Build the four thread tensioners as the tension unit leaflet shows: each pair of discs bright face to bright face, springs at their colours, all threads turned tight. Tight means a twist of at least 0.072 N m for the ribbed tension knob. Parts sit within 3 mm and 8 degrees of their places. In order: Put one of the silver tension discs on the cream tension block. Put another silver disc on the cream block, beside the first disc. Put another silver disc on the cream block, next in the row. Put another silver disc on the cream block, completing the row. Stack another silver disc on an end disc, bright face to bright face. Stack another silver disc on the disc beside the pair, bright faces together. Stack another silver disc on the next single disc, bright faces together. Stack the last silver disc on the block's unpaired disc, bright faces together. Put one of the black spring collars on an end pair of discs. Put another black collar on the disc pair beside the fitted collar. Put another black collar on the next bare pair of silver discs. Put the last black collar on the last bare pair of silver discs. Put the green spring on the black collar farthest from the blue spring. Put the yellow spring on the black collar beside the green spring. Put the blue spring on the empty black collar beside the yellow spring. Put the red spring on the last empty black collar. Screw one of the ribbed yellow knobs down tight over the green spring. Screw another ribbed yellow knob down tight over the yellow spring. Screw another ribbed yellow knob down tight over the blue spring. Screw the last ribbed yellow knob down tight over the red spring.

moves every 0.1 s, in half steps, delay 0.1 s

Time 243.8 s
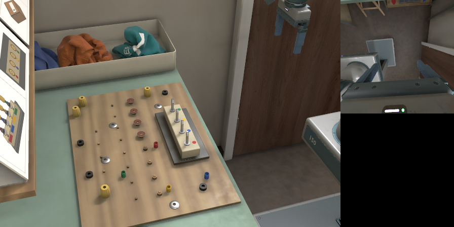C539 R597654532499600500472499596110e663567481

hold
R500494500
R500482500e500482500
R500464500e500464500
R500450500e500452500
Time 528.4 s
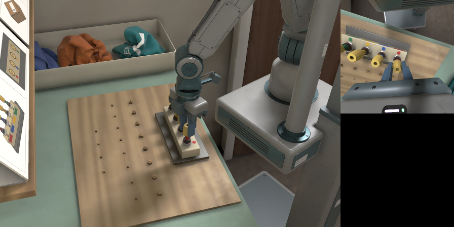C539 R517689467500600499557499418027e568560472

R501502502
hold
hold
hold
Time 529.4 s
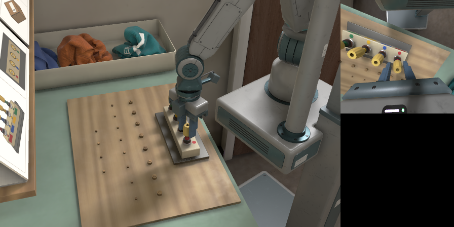C539 R516689467499600500569500428033e568560473

R500500500500386500500
R500500500500384500500
R502498499499384498500
R500498500497384499500
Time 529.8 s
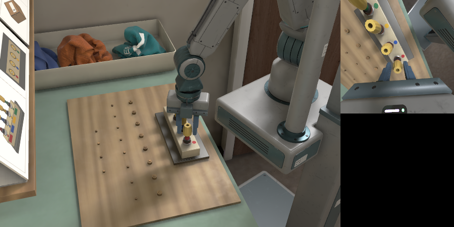C539 R516689467500600500600500506033e564558481

R501500502497384499500
R501500502500384500500
R500500500500384500500
R499500498497384499500
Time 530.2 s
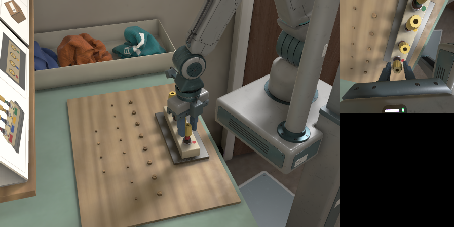C539 R516689467500600500572500570033e562558485

R500500500497384499500
R500500500500384500500
R502500499500384500500
R500500500500384500500e488500522
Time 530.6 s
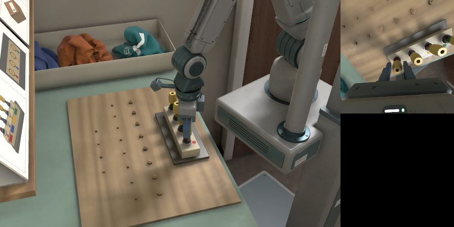C539 R516689467500600500488500599033e559558492

R501500502497384499500
R502500499497382499500
R500500500500384500500
R500498500500384500500
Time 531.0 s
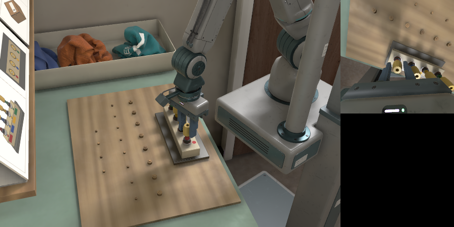C539 R516689467500600499419500559033e556558498

R500498500498384501500
R501500502498384501500
R500500500498384501500e486506526
R502500499500384500500
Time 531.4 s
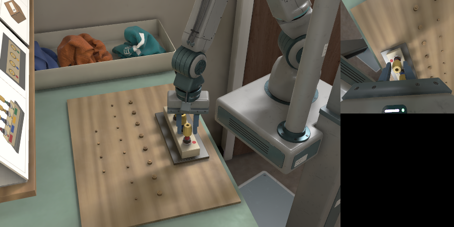C539 R517689467499600500402499482033e553559504

R500498500500384500500
R501500502500384500500
R500500500497384499500
R500500500497386499500
